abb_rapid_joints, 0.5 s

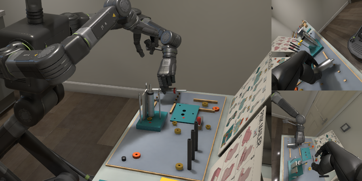R joints 109 30 -76 99 90 -73 26, 482 -7 317, 2 4 -100, 68 73 4, 11, tips 15 28 124, 15 66 125, 7 44 74, -10 40 66, -21 39 60. L joints 87 51 -90 90 117 -59 -66, 498 182 72, 10 -4 -99, 5 100 -3, 11, tips 15 -29 124, 15 -64 125, 7 -45 63, -10 -43 56, -22 -42 51. Torso joints 251. Base. Camera 895 -1253 821, -31 84 -45, 94 32 -6
T_ROB_R: MoveAbsJ [108.8,29.8,-75.9,99.0,89.6,-72.6,26.3], vmax, fine, tool0;
T_ROB_R: g_MoveTo 11.5;
T_ROB_R: Set_thumb [15.3,28.3,124.0];
T_ROB_R: Set_index [15.3,65.7,125.4];
T_ROB_R: Set_middle [6.6,43.8,74.4];
T_ROB_R: Set_ring [-9.6,39.8,65.9];
T_ROB_R: Set_little [-21.0,38.9,59.8];
T_ROB_L: MoveAbsJ [86.6,51.4,-89.8,90.4,116.9,-58.7,-65.9], vmax, fine, tool0;
T_ROB_L: g_MoveTo 10.6;
T_ROB_L: Set_thumb [15.2,-28.9,124.3];
T_ROB_L: Set_index [15.2,-63.8,125.2];
T_ROB_L: Set_middle [6.8,-45.3,62.5];
T_ROB_L: Set_ring [-10.1,-43.4,55.6];
T_ROB_L: Set_little [-22.0,-42.2,50.5];
Set_torso [251.4];
Set_base [0.0,0.0,0.0];

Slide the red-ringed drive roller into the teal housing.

T_ROB_R: MoveAbsJ [108.5,27.4,-69.2,86.6,104.7,-78.4,-3.4], vmax, fine, tool0;
T_ROB_R: g_MoveTo 11.1;
T_ROB_R: Set_thumb [15.6,28.2,124.0];
T_ROB_R: Set_index [15.2,65.6,125.4];
T_ROB_R: Set_middle [6.6,43.5,73.8];
T_ROB_R: Set_little [-20.7,38.8,59.7];
T_ROB_L: MoveAbsJ [89.7,54.5,-85.9,105.3,108.3,-49.8,-67.2], vmax, fine, tool0;
T_ROB_L: g_MoveTo 0.0;
T_ROB_L: Set_thumb [17.2,-46.3,118.6];
T_ROB_L: Set_index [18.2,-47.8,120.0];
T_ROB_L: Set_middle [6.8,-44.5,63.3];
T_ROB_L: Set_ring [-10.2,-43.7,55.4];
T_ROB_L: Set_little [-21.6,-42.2,50.5];
Set_base [0.1,-0.1,0.0];
